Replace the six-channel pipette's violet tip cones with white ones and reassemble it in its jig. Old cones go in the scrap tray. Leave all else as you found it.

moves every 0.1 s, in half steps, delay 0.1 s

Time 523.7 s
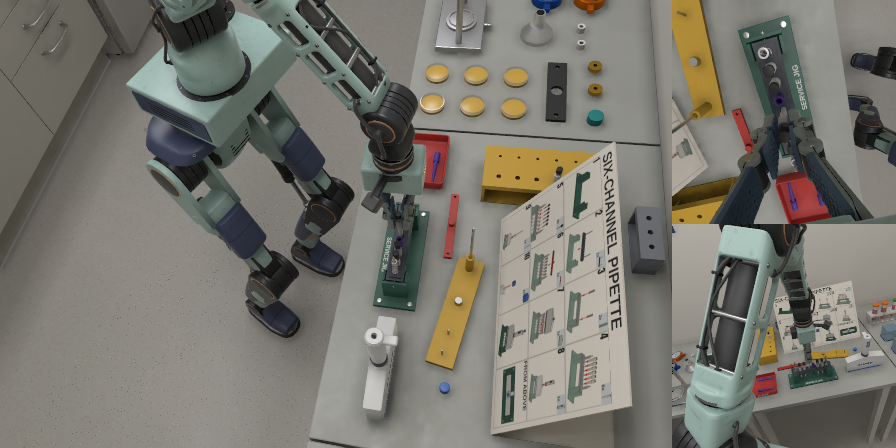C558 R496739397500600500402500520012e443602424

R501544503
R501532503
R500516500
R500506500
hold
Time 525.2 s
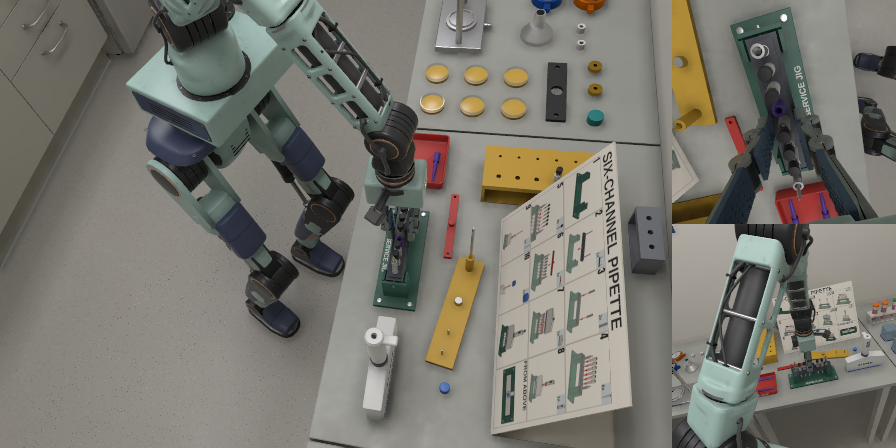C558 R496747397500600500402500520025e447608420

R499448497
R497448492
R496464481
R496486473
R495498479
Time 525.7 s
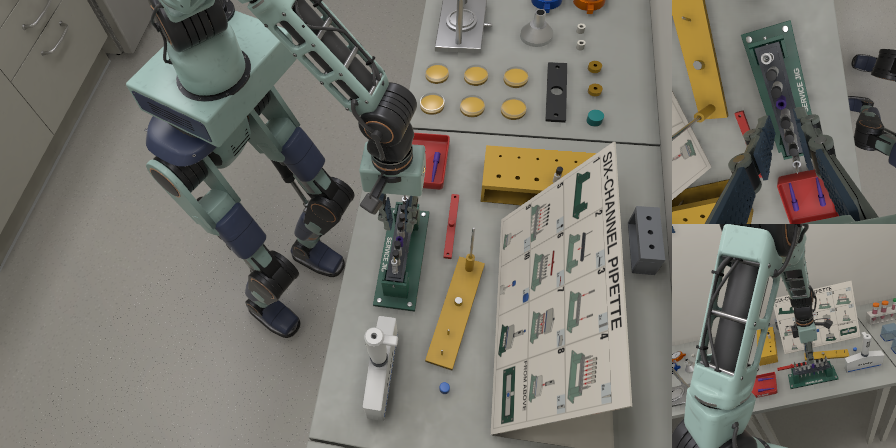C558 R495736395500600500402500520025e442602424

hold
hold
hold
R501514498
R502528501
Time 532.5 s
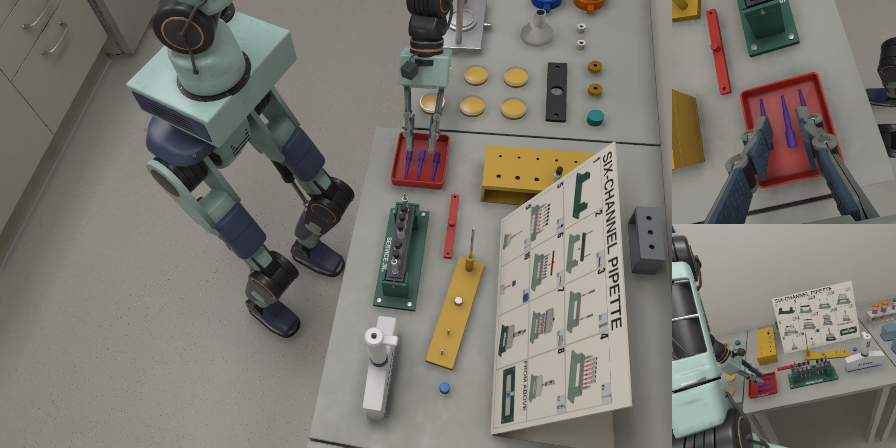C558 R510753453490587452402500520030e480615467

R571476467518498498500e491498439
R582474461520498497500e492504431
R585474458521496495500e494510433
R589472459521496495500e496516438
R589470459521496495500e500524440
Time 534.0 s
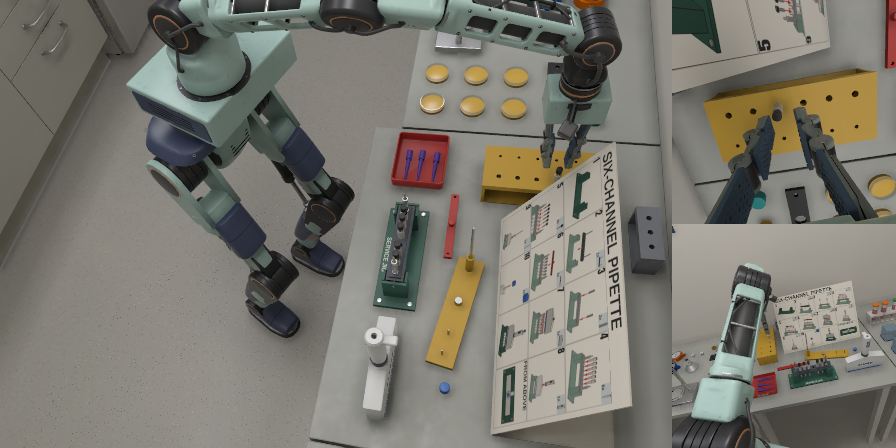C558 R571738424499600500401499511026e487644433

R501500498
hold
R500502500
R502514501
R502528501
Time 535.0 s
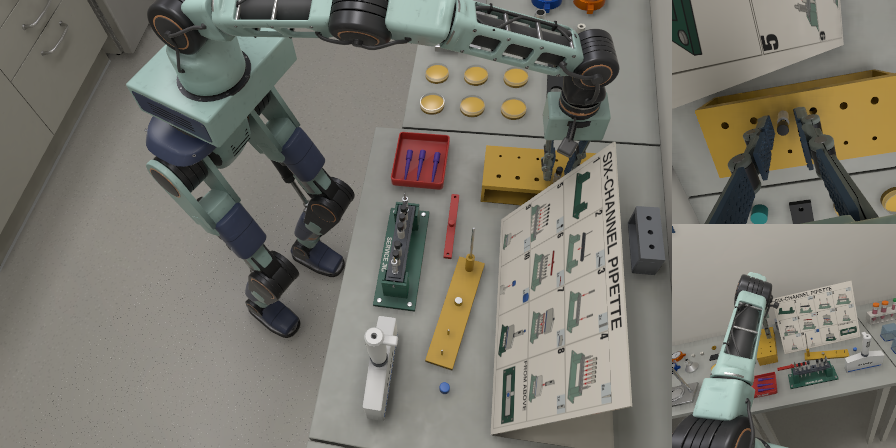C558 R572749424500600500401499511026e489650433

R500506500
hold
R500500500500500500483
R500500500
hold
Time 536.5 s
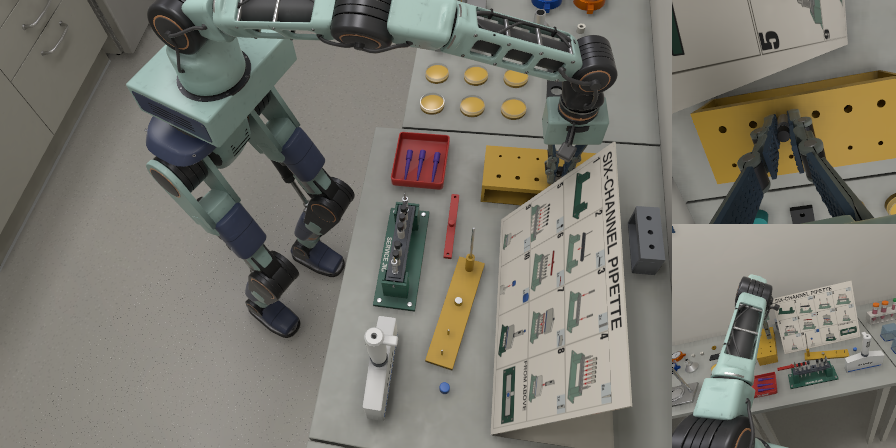C558 R572751424500600500401500511012e490651433

R500444500e490474498
R500436500
R496428499
R489424496500500500500
R466426487
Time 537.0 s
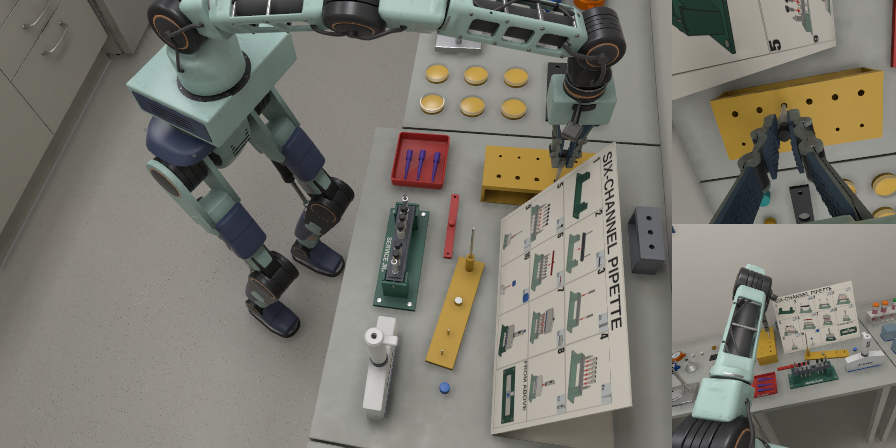C558 R572735424500600500401500511012e487644432

R440432477500502500500
R420444469
R409456463501504503500e424424469
R404466461501504503500e421432472
R401474462e421438478
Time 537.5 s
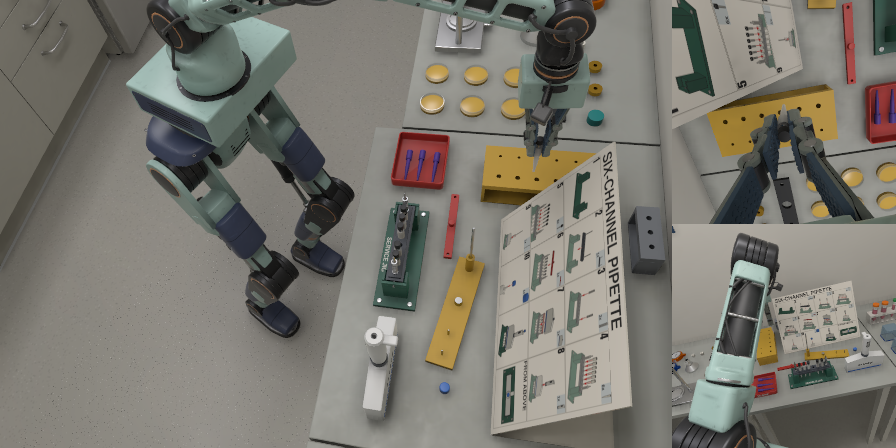C558 R555719417501600499401501513012e471622426

R399480461501504503500e422444485
R400482459e424448492
R402488460501504503500e427454495
R400492459e427458500
R400496459500504500500e430464503
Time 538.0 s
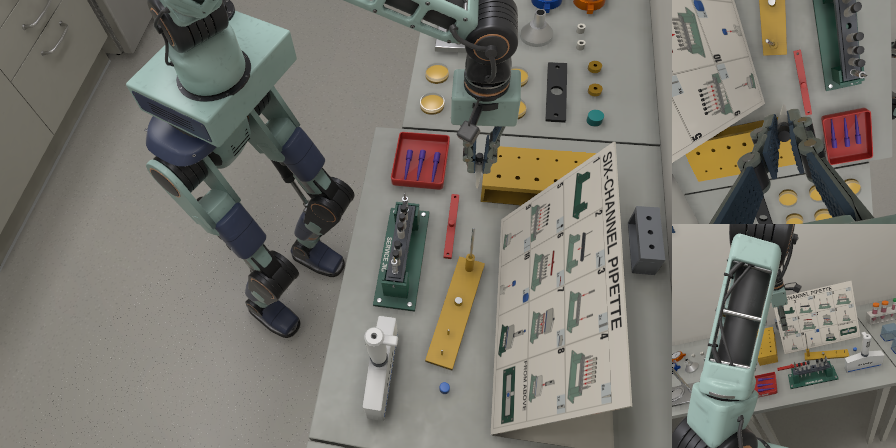C558 R528713407501600500401501516012e449607423

R402504460
R402516460499502502500
R409530463501504503500
R428548470
R452560479
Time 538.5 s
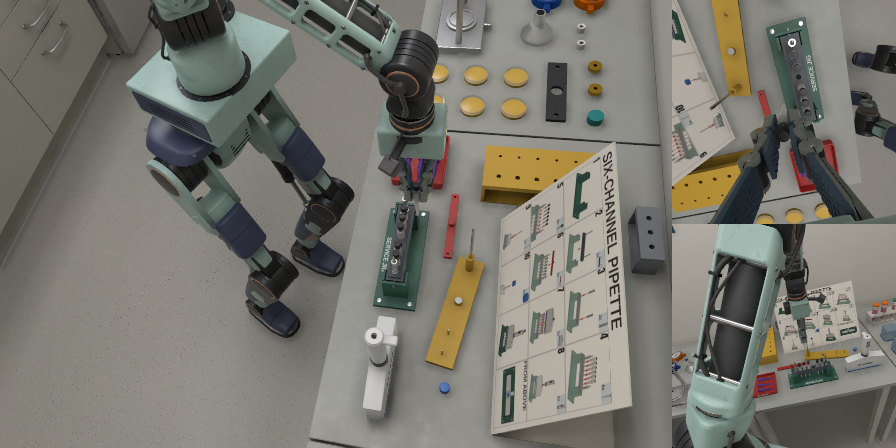C558 R502716396501600500402501519012e433599424

R478556491
R494542498e507516481
R500520500e504510489
R500506500e501502496
Re500498500
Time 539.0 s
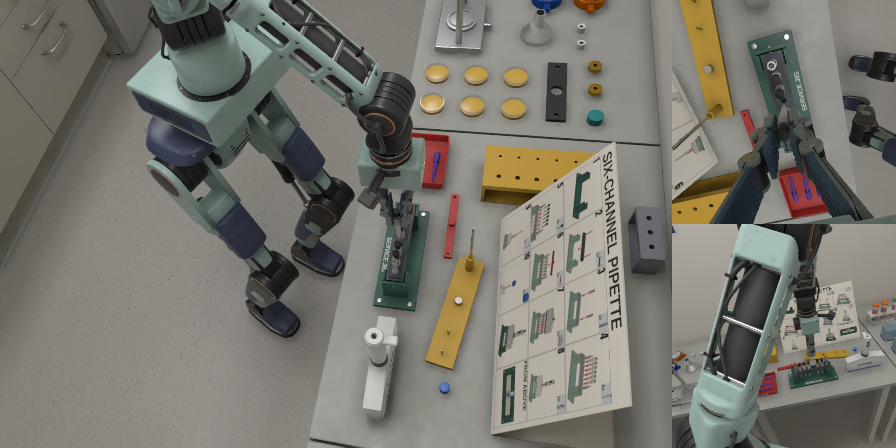C558 R495728393500600500402500519012e433602419

hold
R500502500
R500516500
R501532498
R501544498
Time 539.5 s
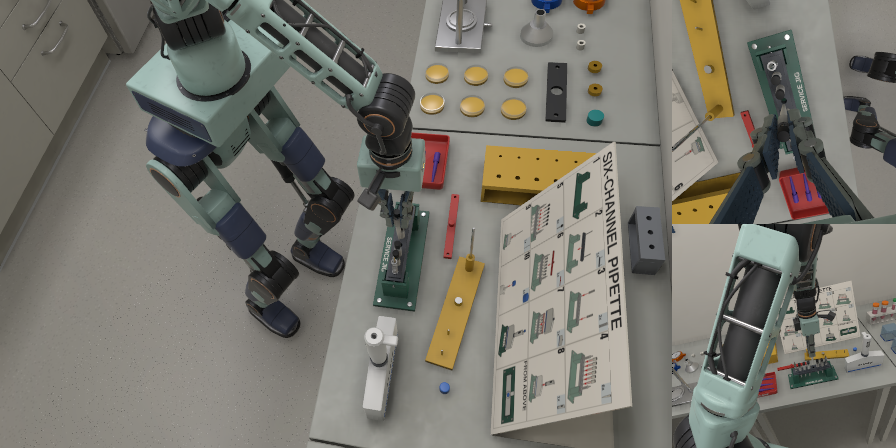C558 R495730393500600500402500519012e433603418

R502550501
R499552502
R499552502e519526479
R500544500e515524482
R501532498e513516488
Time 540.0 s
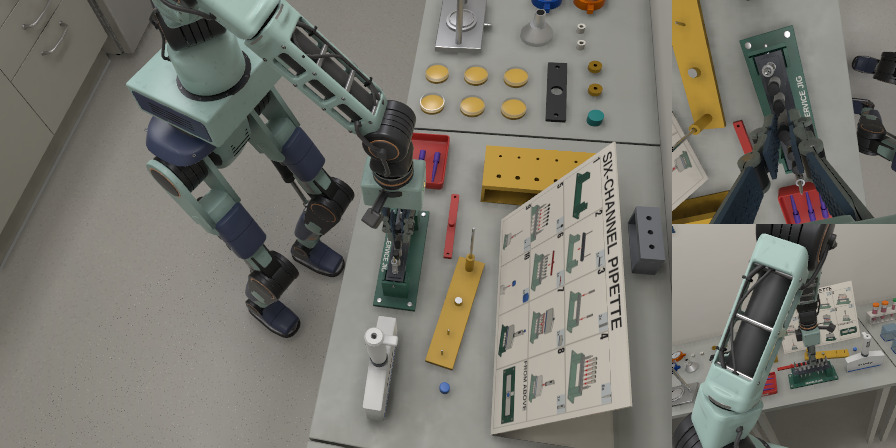C558 R495743393500600500402500519012e439609413

R500518500e508508495
Re503502499
R500500500
hold
R500500500500502500514
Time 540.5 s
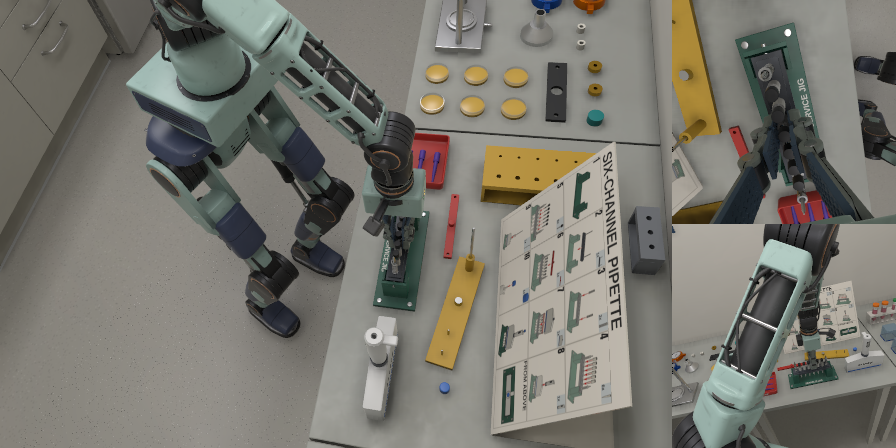C558 R495748393500600500402500519012e440611411

R500500500
hold
hold
hold
hold
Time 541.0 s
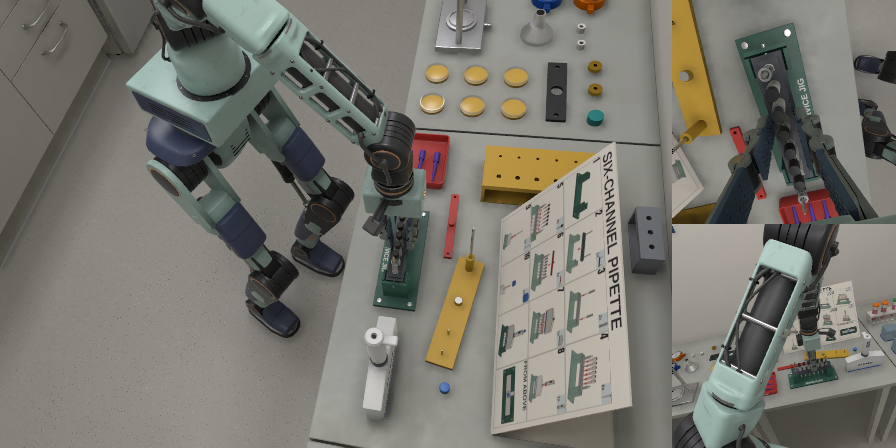C558 R495748393500600500402500520026e441611412

hold
hold
R500480500
R500460500
R501444503
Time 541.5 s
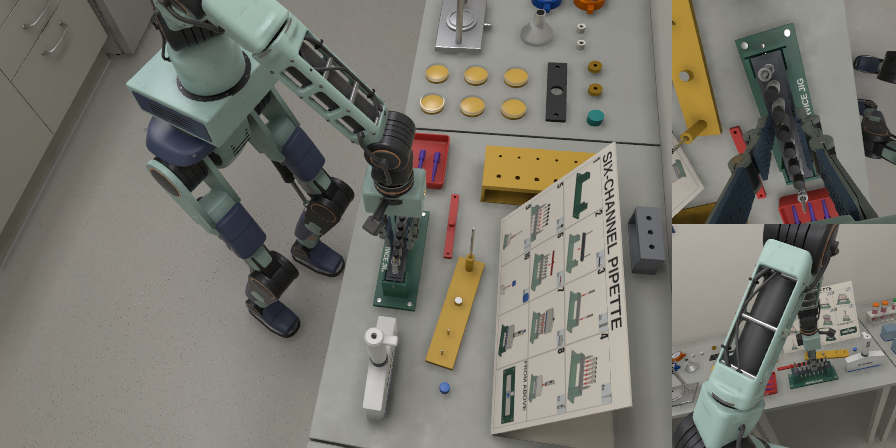C558 R495746393500600500402500520026e440610412

R508440507500498500506
R526448521e493480523
R548466538e514492518
R565496553e541508511
R569526559e561524504
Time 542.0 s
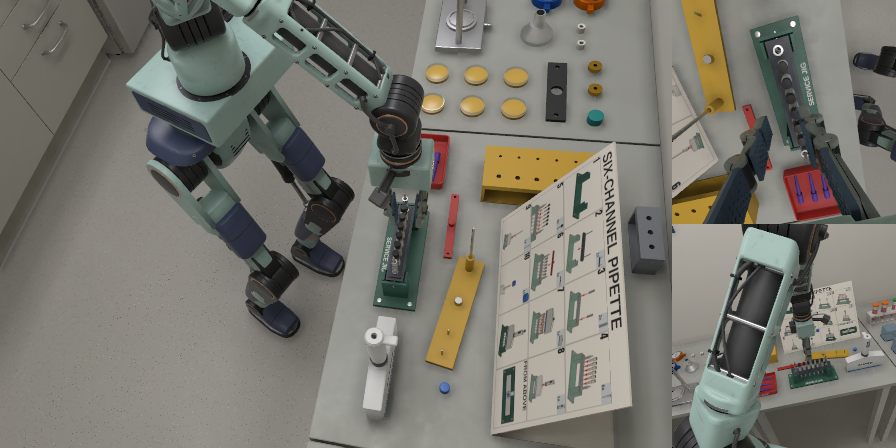C558 R501733397501600500402501520032e438604418

R566556556e570538497
R559572546e571546495
R549576540e568550496
R541570533e558546499
R529556524e544536502
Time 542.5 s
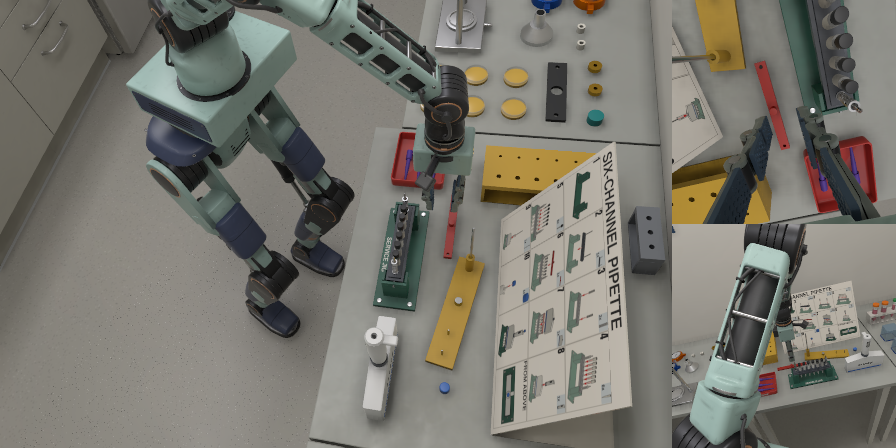C558 R517747411500600500402500520032e456615418

R520538516e527524502
R508518507
R502504501
hold
hold
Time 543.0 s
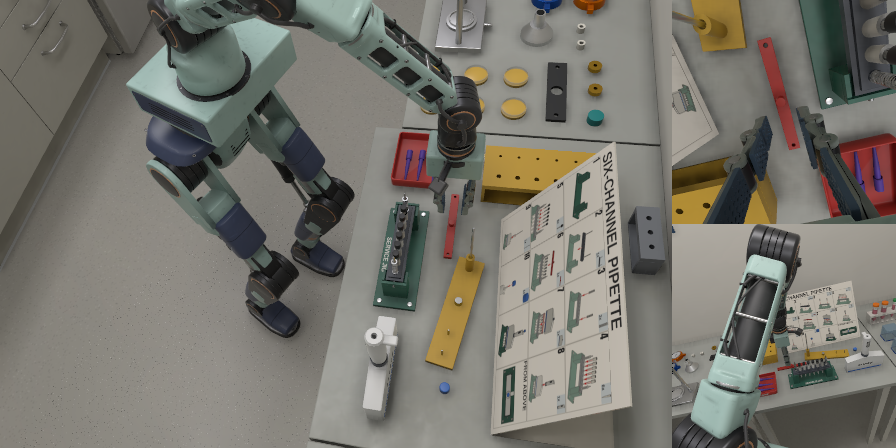C558 R522756415500600500402500520032e463621418

R500512500500502500500
R500524500
R500536500
R500540500
R500536500
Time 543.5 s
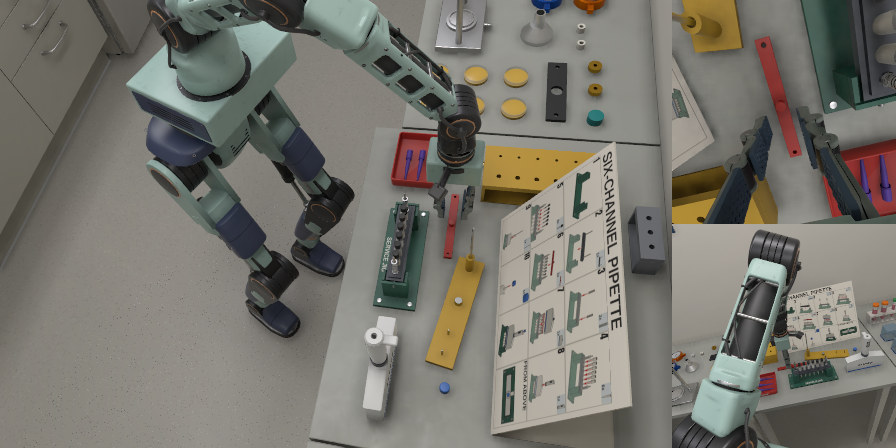C558 R522762415500600500402500520032e465624418

R500524500
R499512502
hold
hold
R501500498500500500478
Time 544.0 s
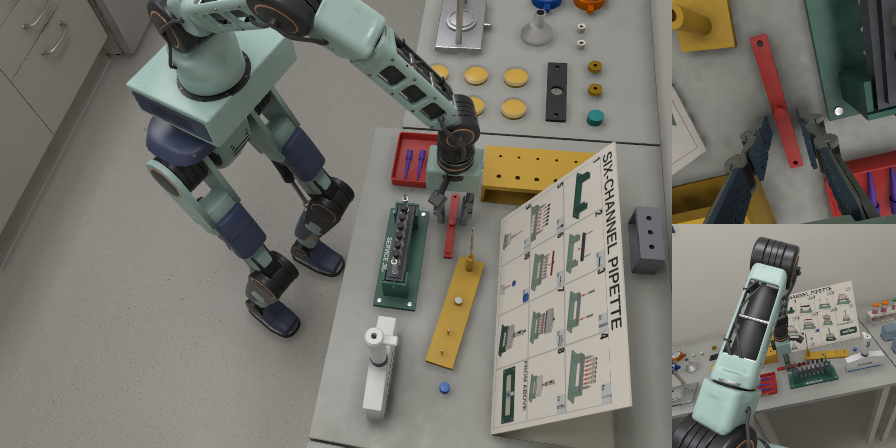C558 R522766415500600500402500520032e468627418

hold
R500500500
hold
hold
hold
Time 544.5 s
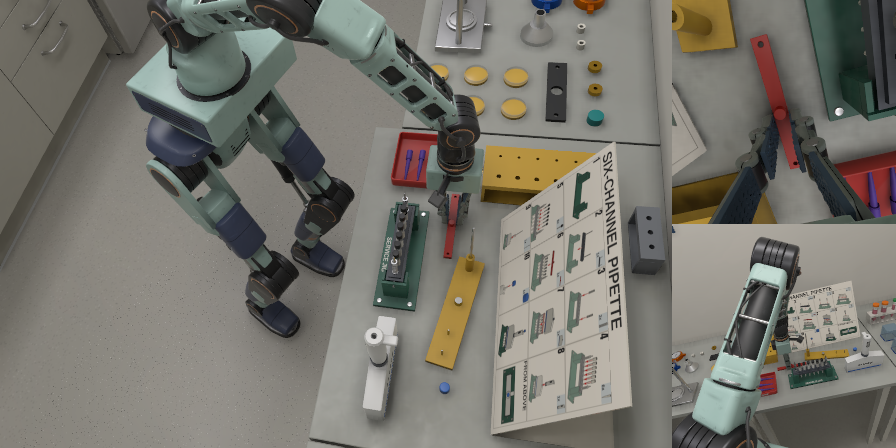C558 R522766415500600500402500520015e468627418

R500500500500500500493
hold
hold
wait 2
R498482499
R496460499
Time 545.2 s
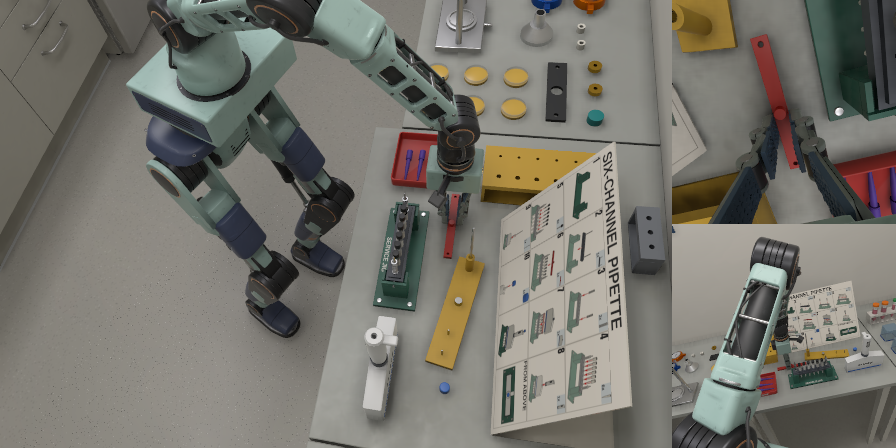C558 R522766415500600500402500520015e468627418

R488436493e463460501
R477422487e449450500
R464412477e437442502
R455412472e432442504
R448420467e429448505
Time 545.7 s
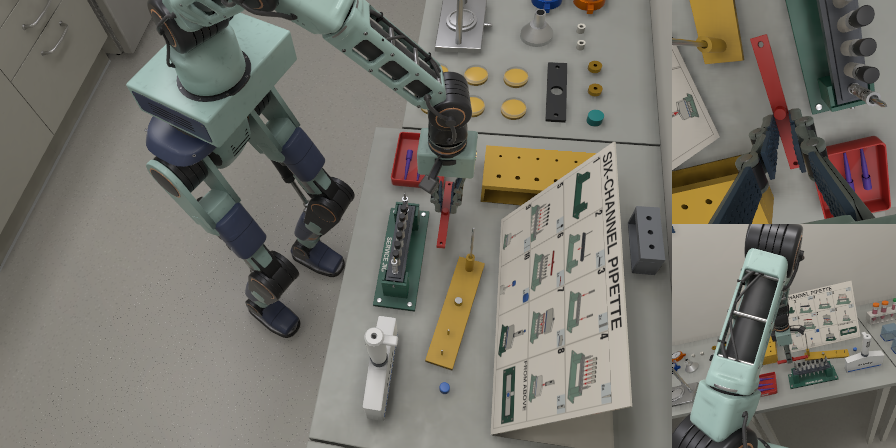C558 R517749412501600500402501520015e456615419

R442428462
R436442460
R436460460
R448478467
R466490478
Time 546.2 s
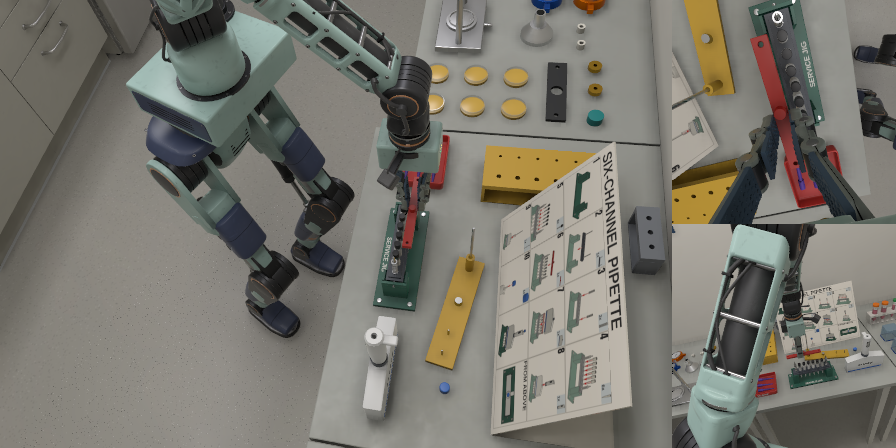C558 R501731402501600500402501520015e438602421

R483496489
hold
hold
hold
hold
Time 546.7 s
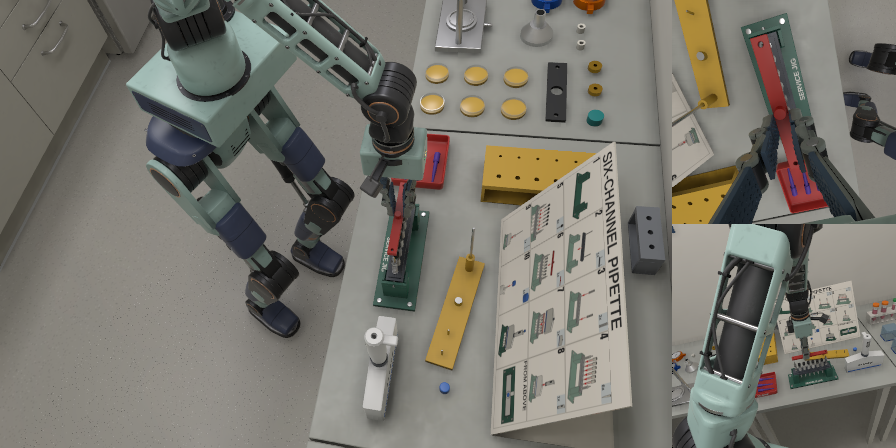C558 R496730399500600500402500520015e435601421

R500512500500498500500
R500522500
R501528498
R501528498e508516484
R500526500
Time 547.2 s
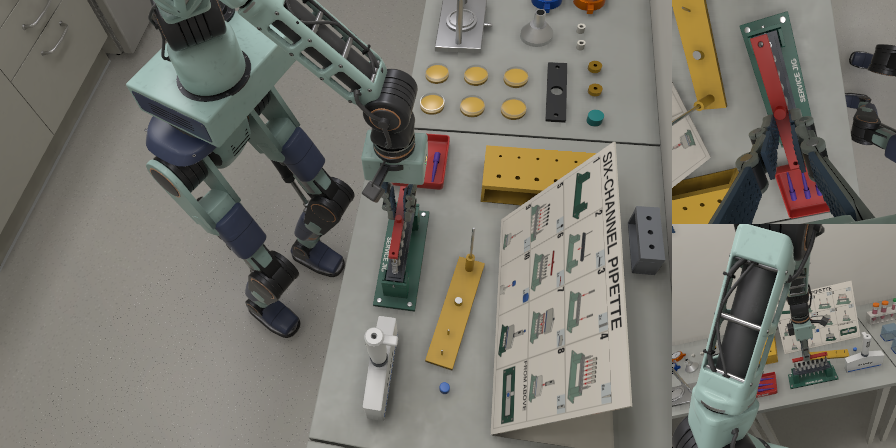C558 R496734399500600500402500519015e436603420

R499522502
R500512500
hold
hold
hold
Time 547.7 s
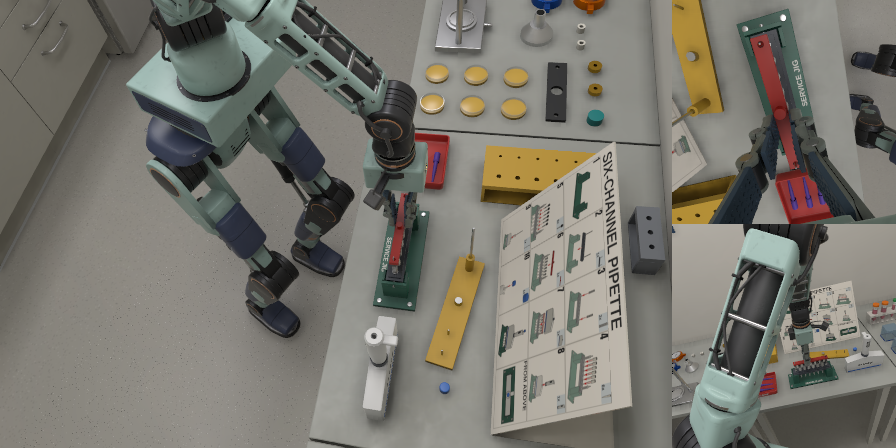C558 R496738399500600500402500520015e438605417

R500500500500500500517
hold
hold
hold
hold
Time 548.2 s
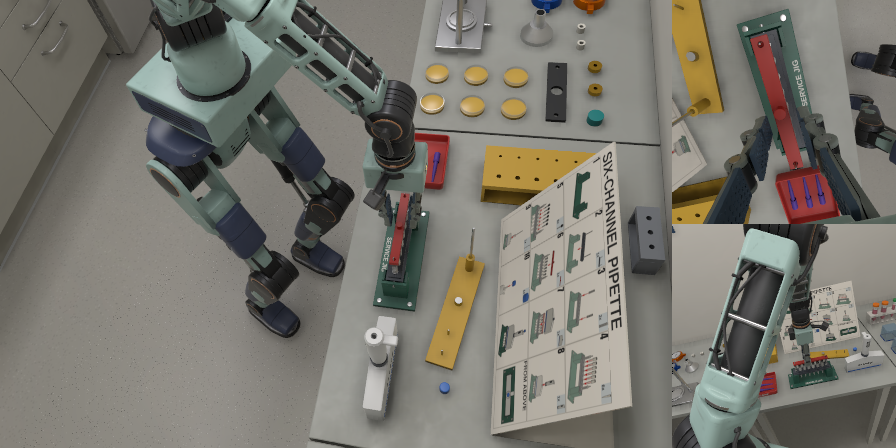C558 R496738399500600500402500520032e438605417

hold
R497494486500500500518
R493486467
R487478444
R484474425
R484468414
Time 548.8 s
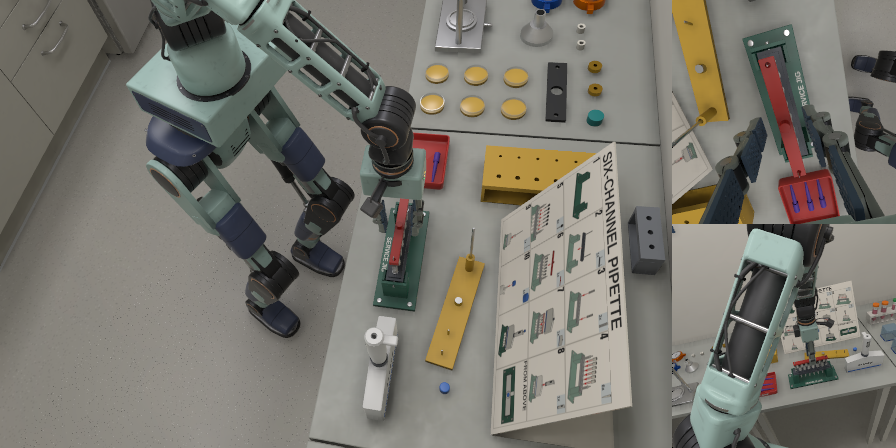C558 R495735392500600500402500519050e435605416

R483466410e471512474
R481462409e473514475
R480462409e477516476
R481462411e483518476
R483464412e488520476
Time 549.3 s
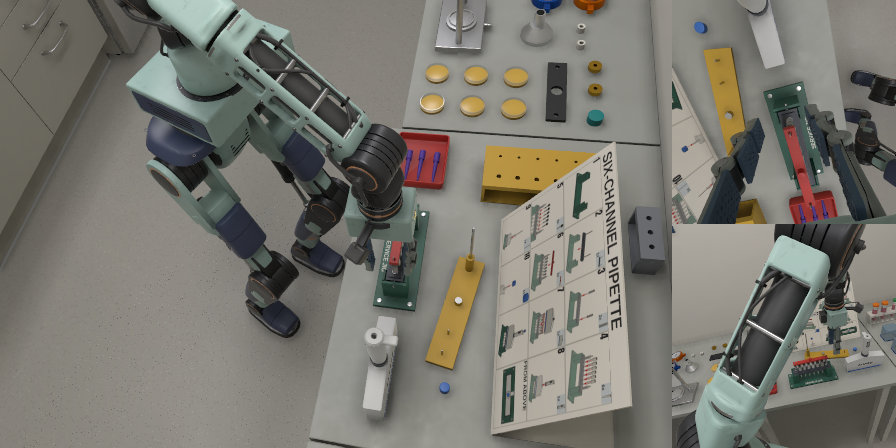C558 R490726368500600500402500520050e428609409

R482468414e492524476
R484474425e496524477
R488480442e498518484
R493486463e500512489
R496494481
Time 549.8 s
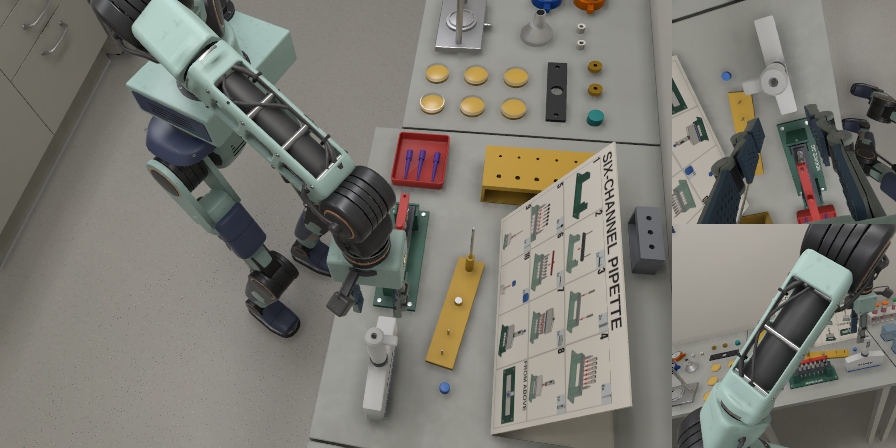C558 R485718347500600501402500520050e426615403

hold
hold
hold
hold
R500514500
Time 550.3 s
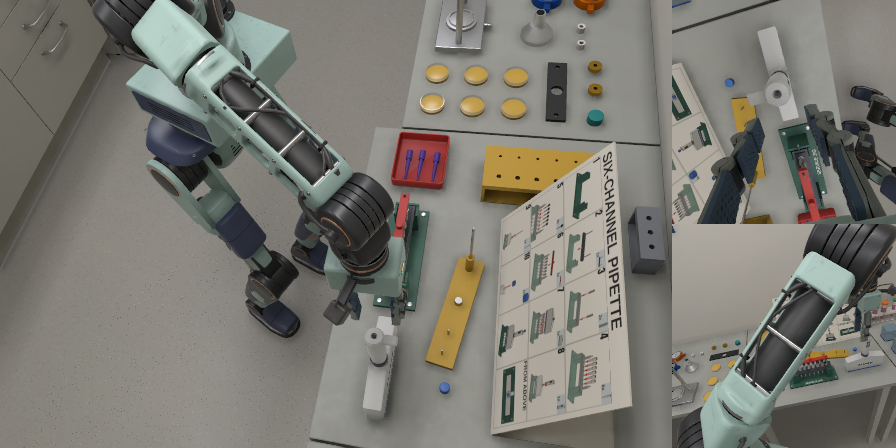C558 R485717344500600500402500520050e426616402

R500530500
R500544500
R501550498
R500552500
R500550500
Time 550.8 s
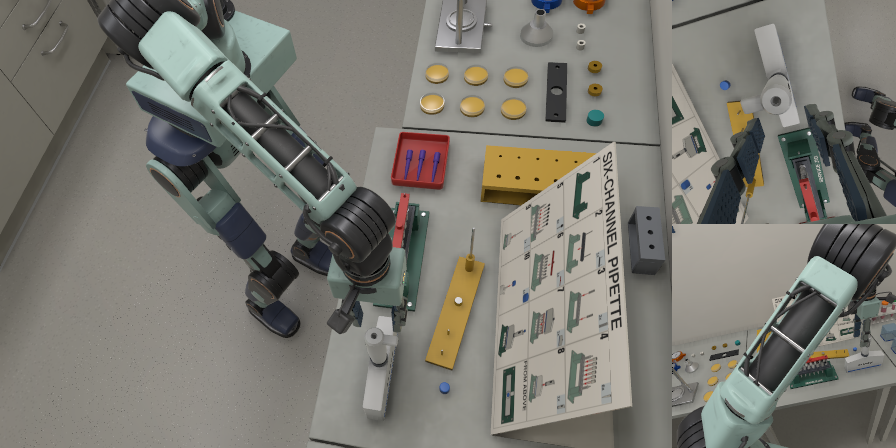C558 R485725344500600500402500520050e427619400

R500552500
R500552500
R500552500e502526484
R500550500e501526485
R498552499e505526487
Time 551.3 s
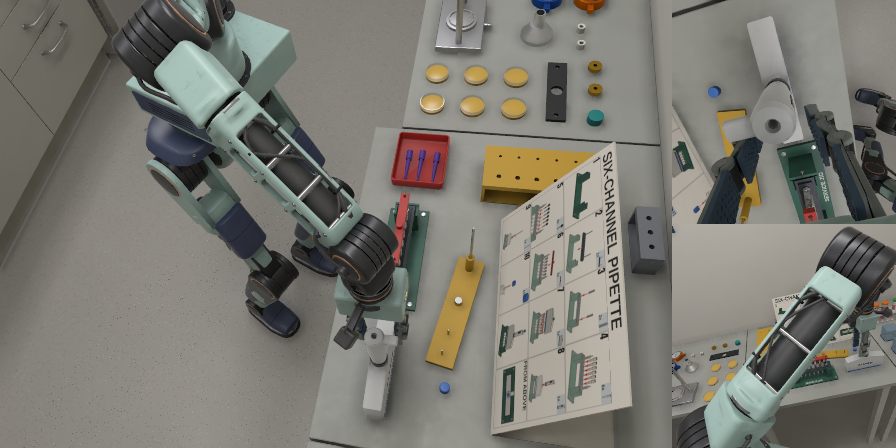C558 R485739344500600500402500520050e429625396

R500550500e507524488
R501542498e506522490
R501532498
R500516500
hold
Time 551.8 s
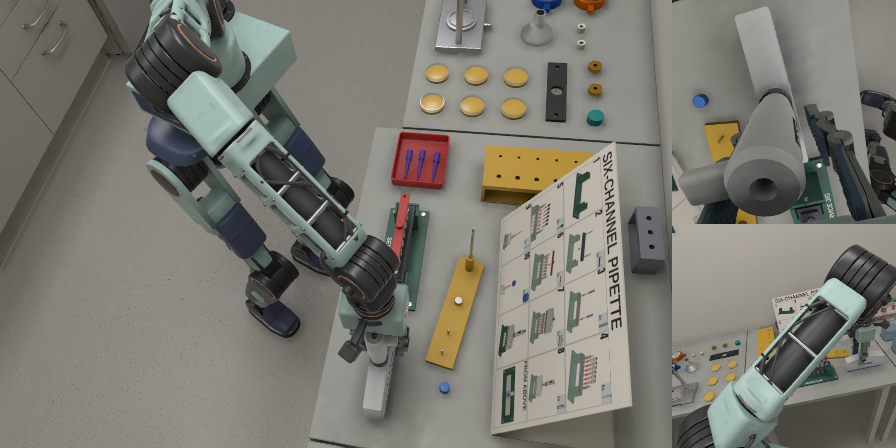C558 R485752344500600500402500520050e431632393

hold
R500498500500500500470
hold
hold
hold
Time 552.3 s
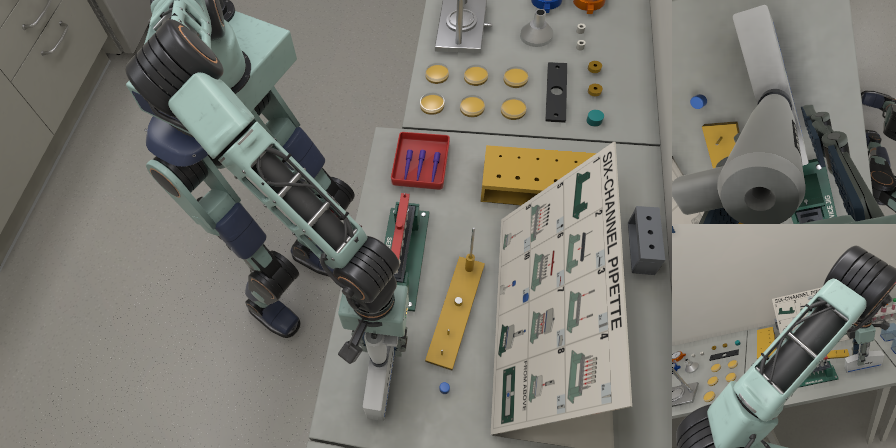C558 R485752344500600500402500520038e431632393

hold
hold
hold
hold
R502484501
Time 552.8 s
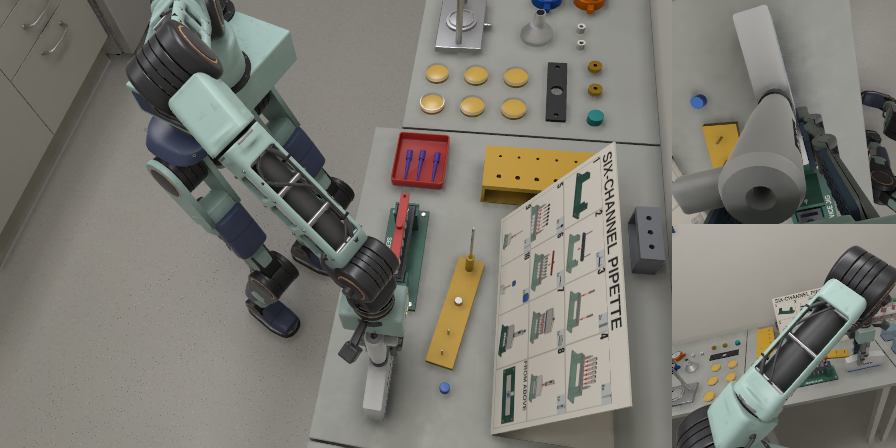C558 R485752344500600500402500520030e431632393

R501462503
R502436511
R505420521
R507412533e484442535
R508410542e483442538
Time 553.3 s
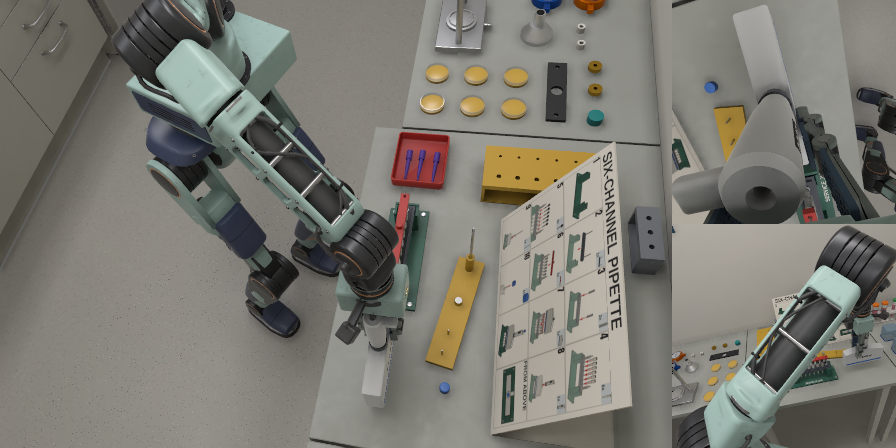C558 R486738347500600500402500520030e430624397

R510414551
R513420561
R515434572
R516448586
R520468593
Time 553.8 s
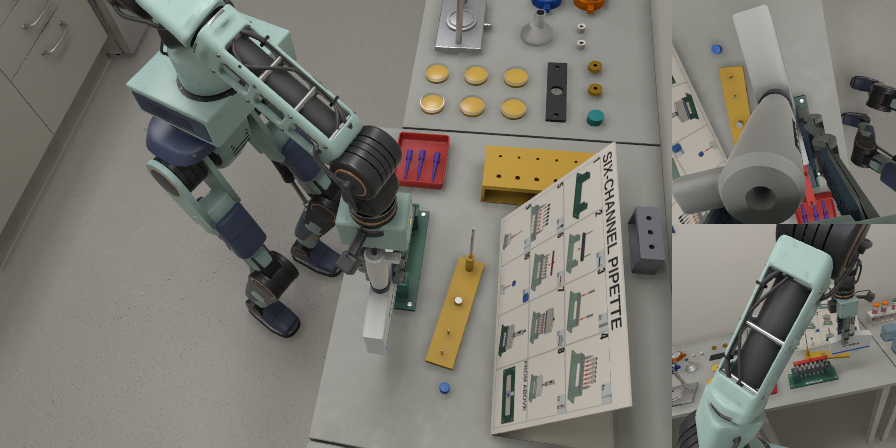C558 R489717364500600500402500520030e426608410

R521484596e502466546
R523496597e504472540
R520504598e509476538
R519510591e511480532
R516512581e511486528
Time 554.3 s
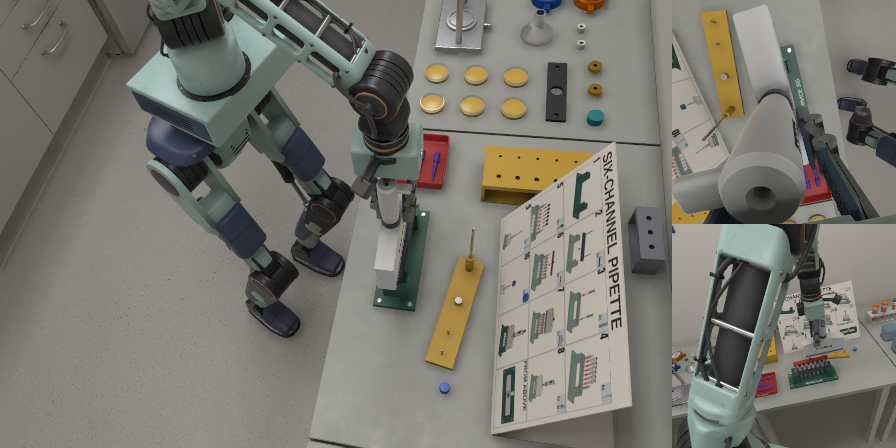C558 R495714391500600500402500520030e428598423

R514510559
R510506540
R504502519
R500500504500500500500
hold
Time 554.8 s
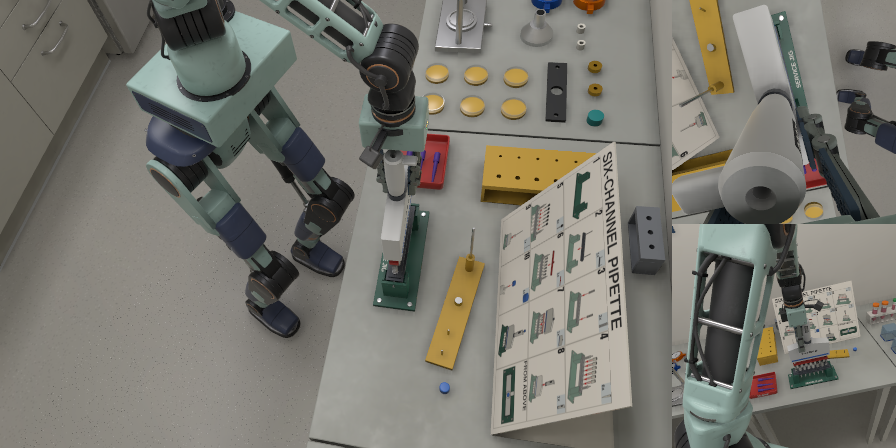C558 R497717402500600500402500520030e430596428

hold
R500516500
R500532500
R501542498
R501544498
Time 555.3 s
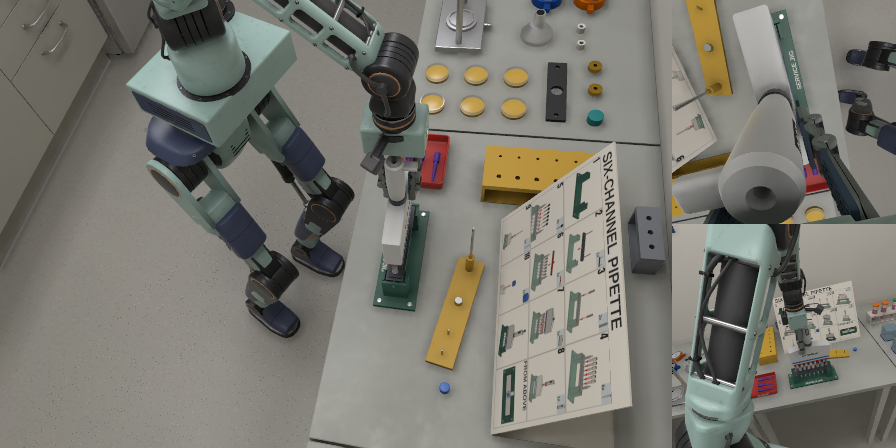C558 R497721402500600500402500520030e431597426

R500546500
R500546500
R500542500
R498532499e509516482
R499518502
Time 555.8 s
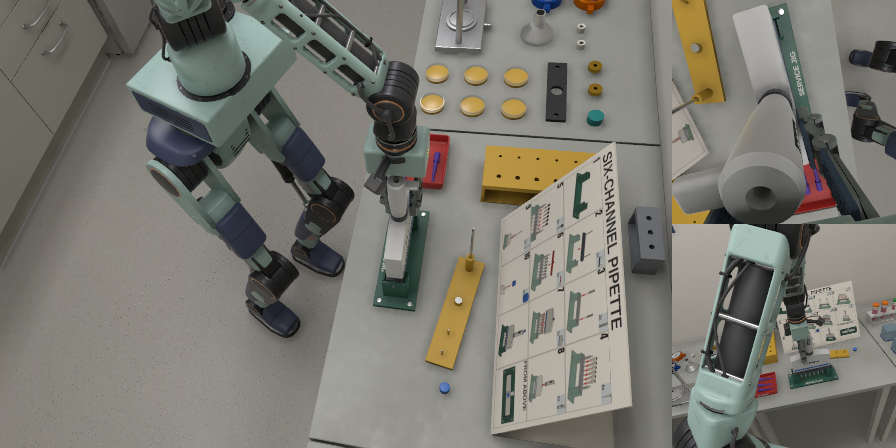C558 R497733402500600500402500520030e436602421

hold
hold
hold
R501502498
R501506498
R500510500
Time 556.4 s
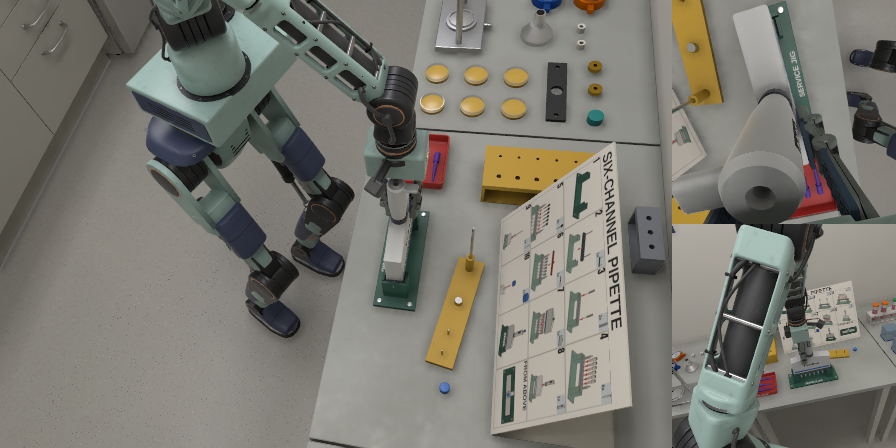C558 R497735402500600500402500520030e437603419

R500514500
R500518500
R501520498
hold
hold
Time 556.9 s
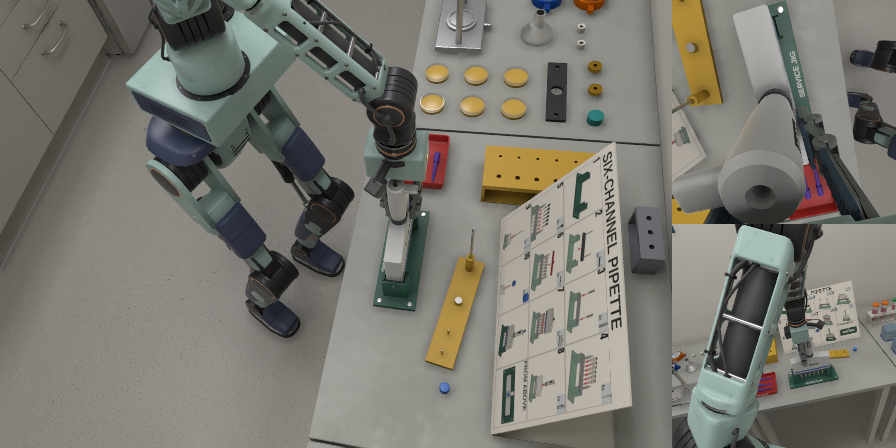C558 R497736402500600500402500520030e438604419

R501514498
R501508498
R501502498
R501498498
hold
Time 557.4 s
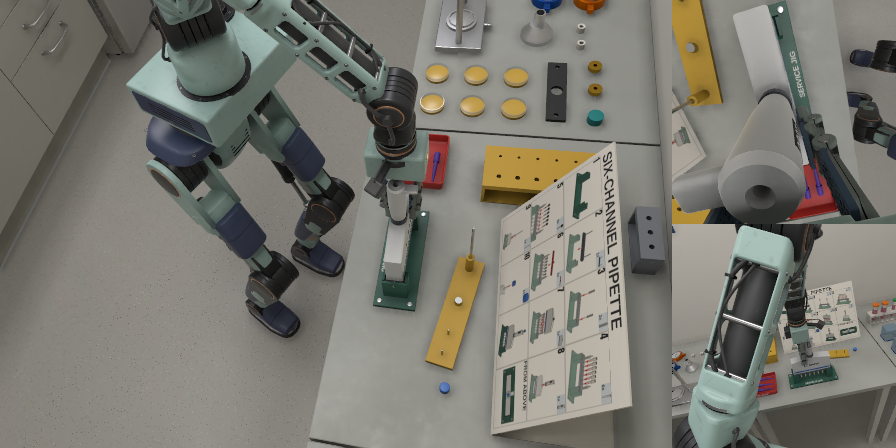C558 R497736402500600500402500520030e437603420

hold
R501496498
hold
hold
R500500500
hold
hold
hold
R500500500500500500520
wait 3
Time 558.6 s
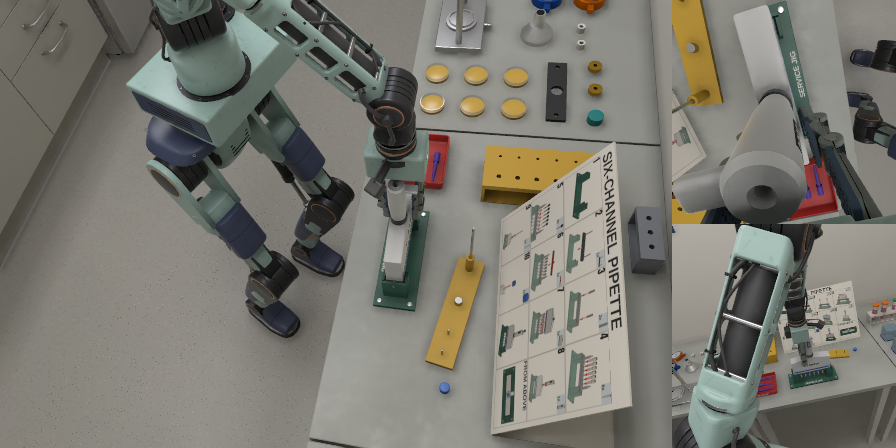C558 R497736402500600500402500520045e437603420

hold
hold
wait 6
R502480501
R503454499
R500428500
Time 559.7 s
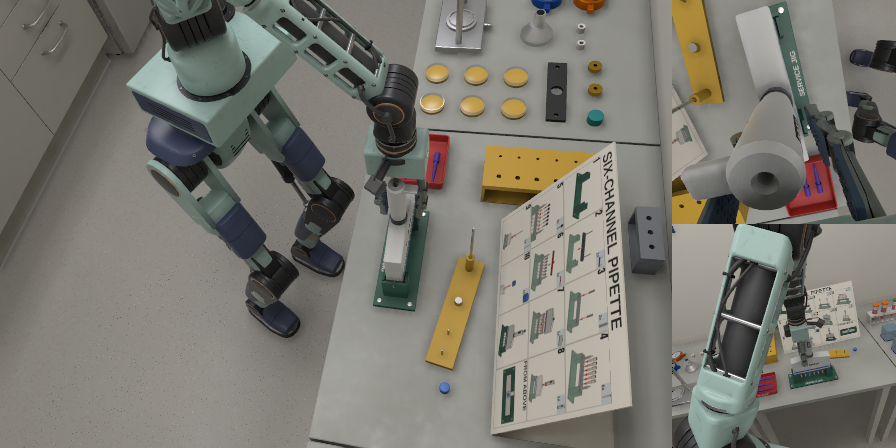C558 R497733402500600500402500520050e437603420

R500410500
R500398500
R500398500e465470542
R503408499e472478534
R508422495502500501478e487486523
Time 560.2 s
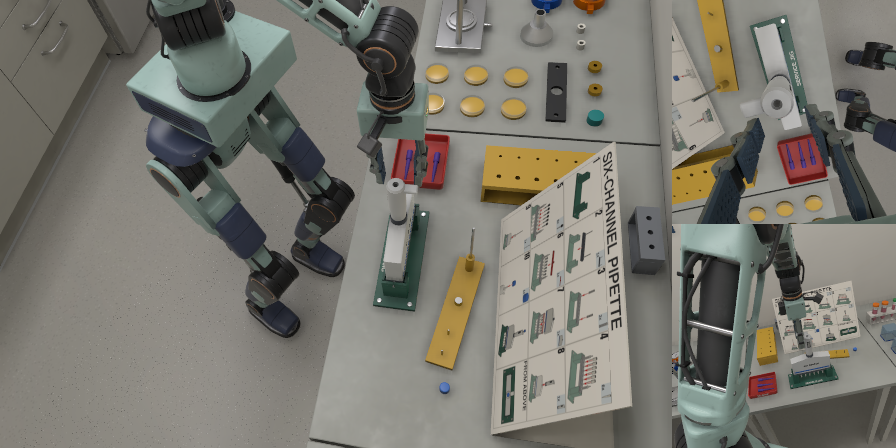C558 R497707402500600499402501520050e428593431

R534444483e509504493
R560464467e531524463
R581496456e552544443
R587524452e566558435
R579556457e566562440
